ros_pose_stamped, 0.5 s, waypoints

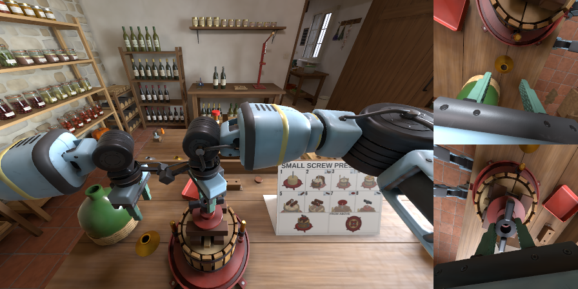R 410 28 276, 0 0 -100, 83 55 0, 35. L 420 222 241, 0 1 -100, -100 0 0, 55. Base. Camera 168 0 636, 83 0 -57, 0 -100 0
right_pose: {position: {x: 0.4102, y: 0.0278, z: 0.2761}, orientation: {x: -0.473, y: -0.881, z: 0.000, w: 0.002}}
right_gripper: {position: 0.0349}
left_pose: {position: {x: 0.4199, y: 0.2216, z: 0.2407}, orientation: {x: -0.708, y: 0.706, z: 0.004, w: 0.002}}
left_gripper: {position: 0.0545}
base: {forward: 0.0000, left: 0.0000, turn_left: 0.000}

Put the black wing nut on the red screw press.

right_pose: {position: {x: 0.4106, y: 0.0279, z: 0.2674}, orientation: {x: -0.472, y: -0.881, z: 0.000, w: 0.001}}
right_gripper: {position: 0.0249}
left_pose: {position: {x: 0.4198, y: 0.2216, z: 0.2408}, orientation: {x: -0.710, y: 0.704, z: -0.002, w: 0.005}}
base: {forward: 0.0000, left: -0.0002, turn_left: 0.000}
